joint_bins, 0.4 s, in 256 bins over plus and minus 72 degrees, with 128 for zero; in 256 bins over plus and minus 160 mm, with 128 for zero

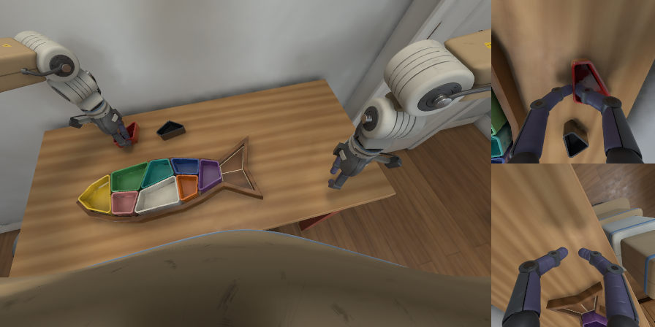R joints 100 33 -118 127 -67 -7 21, 292 -235 959, 0 0 -100, -94 35 0, 16, tips 0 -16 146, 0 16 147. L joints 86 39 -114 67 -63 5 -37, 451 393 892, 3 2 -100, 93 37 3, 0, tips 0 8 145, 0 -5 146. Torso joints 600. Base. Head 0 63. Camera 81 1 1449, 45 0 -89, 0 -100 0

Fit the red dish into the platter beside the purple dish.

128 128 128 128 128 128 128 32 128 128 128 128 128 128 128 128 128 129 128 128 128 0 128 128 129 128 128 128 128 128 128 128 128 128
